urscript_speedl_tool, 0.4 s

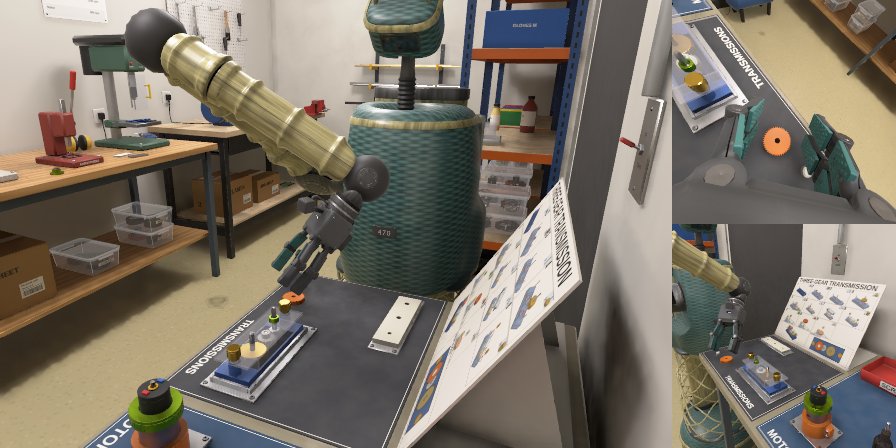R -85 370 791, -62 76 -18, -28 0 96, 61. Camera 429, 0 32 95, 100 -1 0

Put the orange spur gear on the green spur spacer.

speedl(in_tool([-0.008, 0.000, 0.010, 0.00, 0.00, 0.00]), a=5)
rq_move(116)
